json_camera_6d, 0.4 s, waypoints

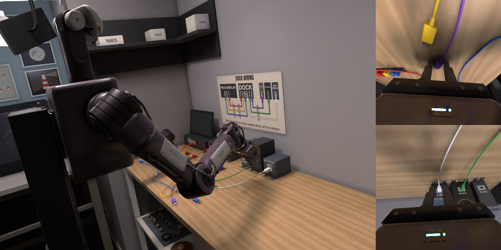R 291 174 1132, 57 71 42, -49 -11 86, 21. L -106 236 1495, 2 83 55, -93 22 -29, 28. Base. Camera 554, -15 -96 -22
{"right": {"position": [0.291, 0.174, 1.132], "rotation": [-0.658, 0.698, -0.283, -0.491, -0.112, 0.864], "gripper": 0.021}, "left": {"position": [-0.106, 0.236, 1.495], "rotation": [0.357, 0.508, -0.784, -0.934, 0.216, -0.285], "gripper": 0.028}, "base": [0.000, 0.000, 0.000]}

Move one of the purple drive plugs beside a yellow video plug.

{"right": {"position": [0.290, 0.173, 1.132], "rotation": [-0.663, 0.691, -0.287, -0.491, -0.112, 0.864], "gripper": 0.021}, "left": {"position": [-0.108, 0.224, 1.492], "rotation": [0.360, 0.512, -0.780, -0.933, 0.217, -0.288], "gripper": 0.028}, "base": [0.000, 0.000, 0.000]}
